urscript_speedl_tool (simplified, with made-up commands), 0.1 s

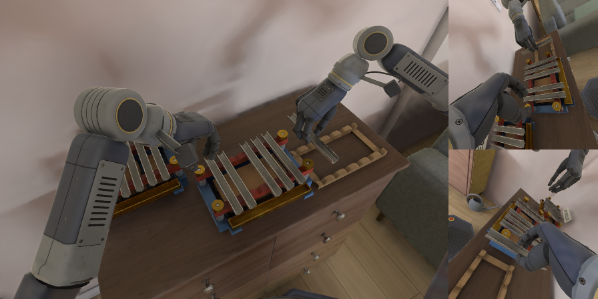R 181 529 460, -4 100 -2, -90 -4 -44, 15, tips 15 30 124, 24 60 125, 7 61 125, -10 42 57, -22 42 52. L -77 444 334, 0 100 0, -65 0 -76, 26, tips 15 -26 124, 24 -67 125, 7 -67 126, -10 -40 66, -21 -39 59. Base. Camera 1588, -5 78 62, 100 7 0

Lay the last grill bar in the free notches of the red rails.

right: speedl(in_tool([-0.008, 0.237, 0.007, 0.04, 0.03, 0.08]), a=5)
right: rq_move(252)
right: set_thumb([0.000, 0.000, 0.000])
right: set_index([0.000, 0.000, 0.000])
right: set_middle([0.000, 0.000, 0.000])
right: set_ring([0.000, 0.000, 0.000])
right: set_little([0.000, 0.000, 0.000])
left: speedl(in_tool([-0.001, 0.003, 0.000, 0.00, 0.00, 0.00]), a=5)
left: rq_move(187)
left: set_thumb([0.000, 0.000, 0.000])
left: set_index([0.000, 0.000, 0.000])
left: set_middle([0.000, 0.000, 0.000])
left: set_ring([0.000, 0.000, 0.000])
left: set_little([0.000, 0.000, 0.000])
set_base([0.000, 0.000, 0.00])
